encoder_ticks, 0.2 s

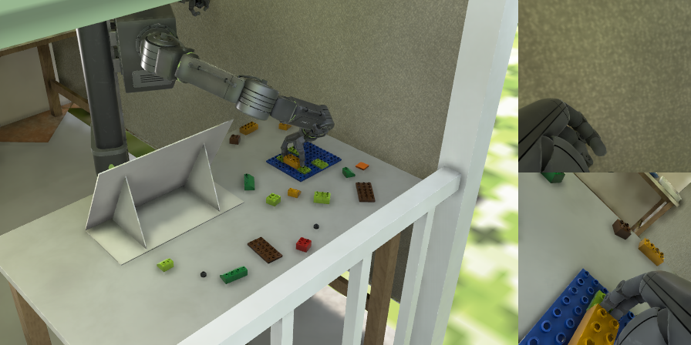R joints 75 45 -109 77 128 -62 -105, 462 -209 29, 1 0 -100, -48 88 -1, 58, tips 13 2 105, 20 72 105, 5 72 105, -9 35 47, -18 35 43. L joints 71 136 -87 130 50 -23 51, 298 559 273, 31 15 -94, -85 -39 -34, 9, tips 14 -24 91, 14 -55 92, 5 -37 62, -8 -34 56, -18 -33 50. Torso joints 763. Base. Camera -36 -1831 1077, 19 82 -55, 97 -23 0
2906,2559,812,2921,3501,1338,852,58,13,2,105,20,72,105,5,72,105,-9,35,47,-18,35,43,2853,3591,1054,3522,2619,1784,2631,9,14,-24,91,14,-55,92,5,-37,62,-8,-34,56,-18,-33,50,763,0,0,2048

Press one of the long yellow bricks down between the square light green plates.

2892,2550,811,2904,3499,1343,841,43,15,36,100,19,56,104,5,57,102,-9,36,47,-18,34,43,2851,3588,1059,3523,2621,1780,2632,8,14,-24,91,15,-54,92,5,-37,61,-8,-34,55,-18,-33,50,762,0,0,2048
